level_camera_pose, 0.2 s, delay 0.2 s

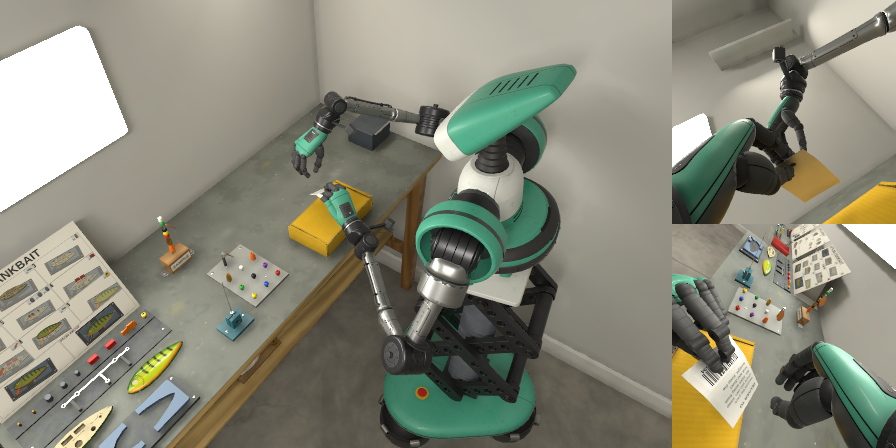R -114 1060 1216, -2 100 -2, -82 -3 -57, 16, tips 15 32 124, 21 62 125, 4 62 125, -12 63 122, -28 65 109. L -56 1078 1139, -48 36 80, 19 93 -30, 0, tips 15 -42 124, 24 -52 125, 6 -52 125, -10 -43 56, -22 -42 51. Base. Camera 1230, -3 73 68, 100 4 0
R471765554498600498418497443016t500500500i500500500m500500500r500500500l500500500 L486769535452536580519593470000t500500500i500500500m500500500r500500500l500500500 B500500500

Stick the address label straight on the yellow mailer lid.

R472773551498600498418497443016t500499500l500499499 L487771536441541569527591468000t501483493i498509496m499510494l501501501
